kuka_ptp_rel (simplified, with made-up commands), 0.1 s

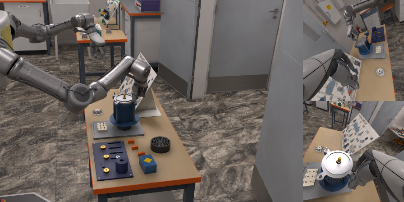R joints 54 17 -35 73 63 -80 -12, 705 -11 191, -23 -1 -97, 49 87 -12, 1, tips 18 38 122, 19 63 124, 7 48 70, -11 46 62. L joints 19 66 -6 123 83 -76 -10, 547 355 307, 1 0 -100, -62 78 0, 8, tips 17 -34 123, 18 -68 124, 7 -47 80, -11 -44 71. Torso joints 851. Base. Camera 413 -1609 963, 21 88 -43, 98 -22 4

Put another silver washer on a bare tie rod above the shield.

R: GRIP(2.6)
L: GRIP(7.4)
